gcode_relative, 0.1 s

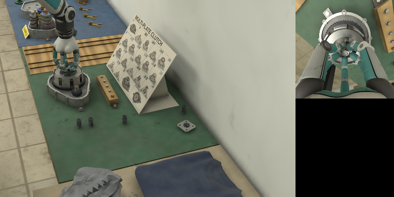R 503 360 920, 0 0 -100, 3 -100 0, 28, tips 0 -22 147, 21 -7 147, 13 18 146, -13 18 147, -21 -6 146. Base. Camera 200 -1163 1859, 34 74 -58, 92 -38 6

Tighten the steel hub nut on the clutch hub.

G4 P0
